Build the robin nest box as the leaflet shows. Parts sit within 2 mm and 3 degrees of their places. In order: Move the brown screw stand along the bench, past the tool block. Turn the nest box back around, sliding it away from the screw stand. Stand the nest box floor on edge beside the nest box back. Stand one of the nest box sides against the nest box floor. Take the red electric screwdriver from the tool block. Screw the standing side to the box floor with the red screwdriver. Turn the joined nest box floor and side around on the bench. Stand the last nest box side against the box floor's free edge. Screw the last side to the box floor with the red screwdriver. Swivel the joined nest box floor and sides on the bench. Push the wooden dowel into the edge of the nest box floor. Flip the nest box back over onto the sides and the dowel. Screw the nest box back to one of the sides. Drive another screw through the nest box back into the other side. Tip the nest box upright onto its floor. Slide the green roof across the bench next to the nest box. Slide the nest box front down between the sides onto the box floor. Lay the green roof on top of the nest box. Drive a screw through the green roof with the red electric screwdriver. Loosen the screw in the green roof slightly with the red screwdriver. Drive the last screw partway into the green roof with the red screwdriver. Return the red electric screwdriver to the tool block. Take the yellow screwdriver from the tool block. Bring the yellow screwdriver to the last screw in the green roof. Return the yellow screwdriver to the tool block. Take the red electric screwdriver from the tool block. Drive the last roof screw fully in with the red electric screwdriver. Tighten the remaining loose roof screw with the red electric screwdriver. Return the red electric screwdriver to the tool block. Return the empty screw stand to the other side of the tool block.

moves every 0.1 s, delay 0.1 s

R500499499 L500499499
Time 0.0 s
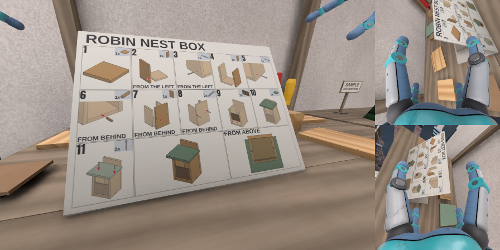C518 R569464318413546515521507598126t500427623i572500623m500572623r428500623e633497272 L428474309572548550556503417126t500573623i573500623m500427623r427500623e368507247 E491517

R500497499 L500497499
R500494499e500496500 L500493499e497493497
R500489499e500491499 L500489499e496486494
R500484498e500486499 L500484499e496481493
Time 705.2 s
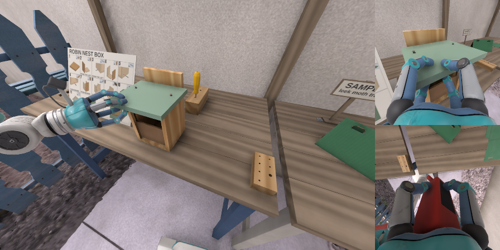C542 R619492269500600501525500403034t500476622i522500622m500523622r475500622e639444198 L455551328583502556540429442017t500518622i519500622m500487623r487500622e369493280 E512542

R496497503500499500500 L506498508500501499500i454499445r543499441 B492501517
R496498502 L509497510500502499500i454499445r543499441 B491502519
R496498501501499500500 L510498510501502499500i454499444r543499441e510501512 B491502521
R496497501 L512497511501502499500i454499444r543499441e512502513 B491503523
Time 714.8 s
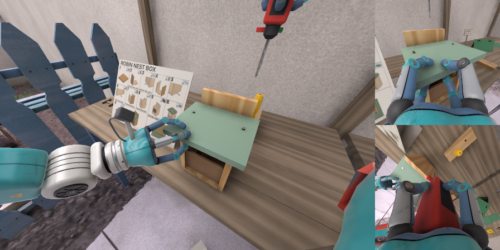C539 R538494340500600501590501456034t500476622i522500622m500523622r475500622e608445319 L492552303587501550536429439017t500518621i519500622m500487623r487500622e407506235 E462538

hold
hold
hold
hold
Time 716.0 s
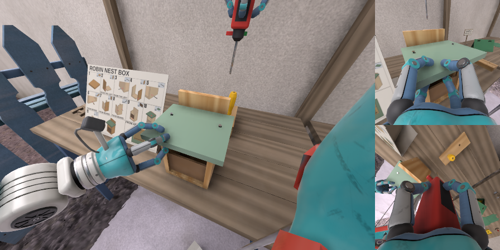C539 R536495352500600500592500462034t500476622i522500622m500523622r475500622e604446325 L487552302583501556540429442017t500518621i519500622m500487623r487500622e407506228 E458538

R527503544501501500500
R527503544
R525506542501501500500
R523510538
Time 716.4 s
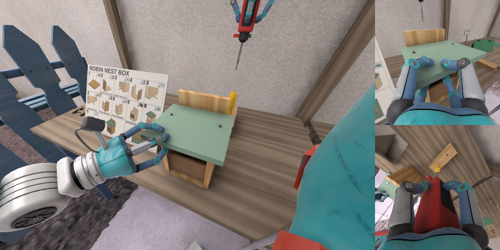C539 R549498374500600501592500461034t500476622i522500622m500523622r475500622e604448325 L487552302583501556541429442017t500518621i519500622m500487623r487500622e406506228 E458538

R519519531
R514527523
R509537515500501500500
R505543508
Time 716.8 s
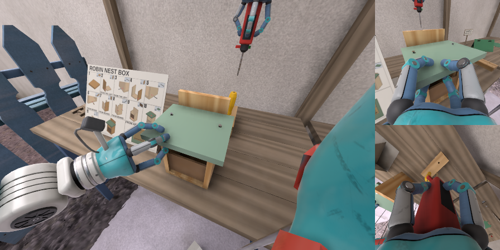C539 R556511385500600500592500460034t500476622i522500622m500523622r475500622e602452328 L487552302583501556541429442017t500518621i519500622m500487623r487500622e406506228 E458538

R502545504
R501542502e495508505
R502537500
R501531500
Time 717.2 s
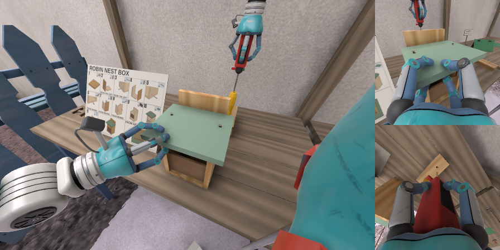C539 R556530386500600500591500460034t500476622i522500622m500523622r475500622e600456331 L487552302583501556540429442017t500518621i519500622m500487623r487500622e406506228 E458538

R501526499
R500521499
R500513499
R500508499
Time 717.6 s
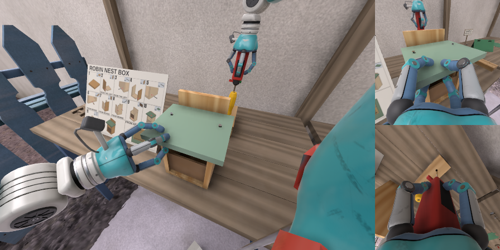C539 R556540386500600500591500460034t500476622i522500622m500523622r475500622e599460333 L487552302583501556540429442017t500518621i519500622m500487623r487500622e406506228 E458538

hold
hold
hold
R501497498
